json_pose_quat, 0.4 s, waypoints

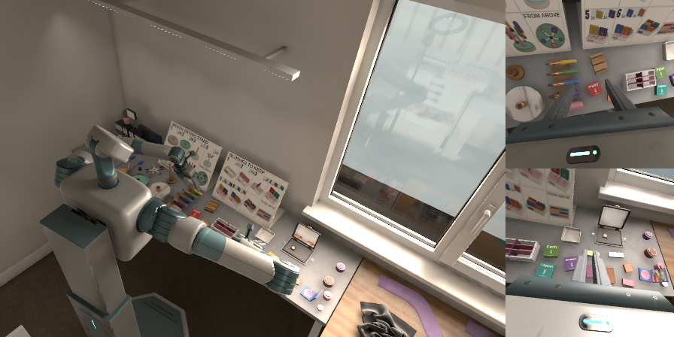R 465 -461 175, 72 -16 -68, -16 -99 6, 13. L 608 43 182, 25 -20 -95, -12 -98 17, 74. Base. Camera -531 -797 1560, 69 30 -65, 47 -88 9
{"right": {"position": [0.465, -0.461, 0.175], "rotation": [0.059, 0.914, -0.062, 0.396], "gripper": 0.013}, "left": {"position": [0.608, 0.043, 0.182], "rotation": [0.093, 0.986, -0.049, 0.130], "gripper": 0.074}, "base": [0.000, 0.000, 0.000]}

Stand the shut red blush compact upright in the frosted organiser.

{"right": {"position": [0.437, -0.537, 0.185], "rotation": [0.074, 0.905, -0.062, 0.415]}, "left": {"position": [0.595, 0.003, 0.071], "rotation": [0.009, 0.999, 0.032, 0.009]}}
